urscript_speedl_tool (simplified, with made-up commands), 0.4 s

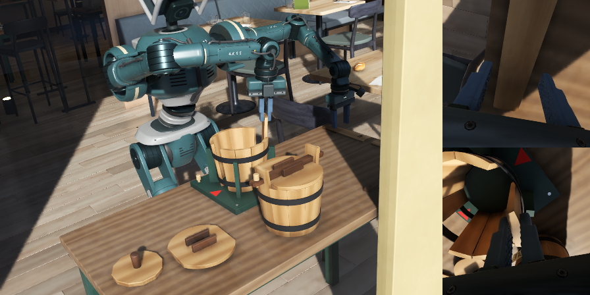R 77 531 1384, -9 100 -1, 99 9 11, 11. L 378 715 1720, 0 100 0, -81 0 -58, 55. Base. Camera 756, -4 41 91, 99 11 0

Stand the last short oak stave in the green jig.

right: speedl(in_tool([-0.004, 0.002, 0.126, 0.00, 0.00, 0.04]), a=5)
right: rq_move(255)
left: speedl(in_tool([0.000, 0.000, 0.052, 0.00, 0.00, 0.00]), a=5)
left: rq_move(128)
set_base([0.000, 0.000, 0.000])
